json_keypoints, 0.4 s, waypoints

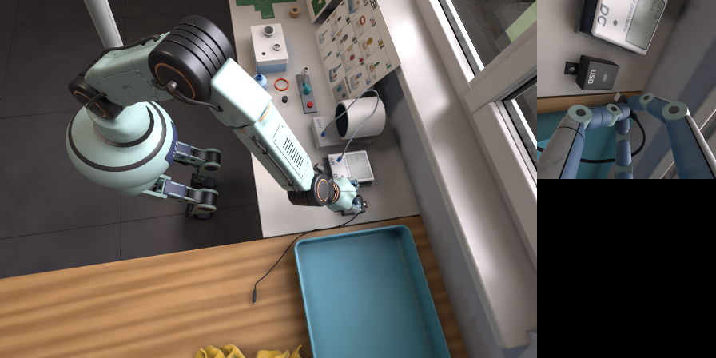R 625 -202 142, 66 17 -73, 74 -4 67, 5, tips 0 -4 141, 13 2 144, -14 2 145. Base. Camera 352 -428 913, 2 33 -94, 100 2 3
{"arm": {"points": [545.1, -222.0, 229.6, 615.3, -201.2, 133.7, 634.0, -202.1, 150.3], "thumb": [0.0, -3.9, 140.6], "index": [13.2, 2.3, 144.3], "middle": [-14.1, 1.7, 144.6]}, "base": [0.0, 0.0, 0.000]}

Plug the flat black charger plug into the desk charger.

{"arm": {"points": [574.5, -216.8, 177.1, 648.4, -200.3, 83.4, 662.6, -198.1, 97.2], "thumb": [0.0, -1.0, 138.9], "index": [-4.8, -2.3, 135.1], "middle": [4.2, -2.6, 135.3]}}
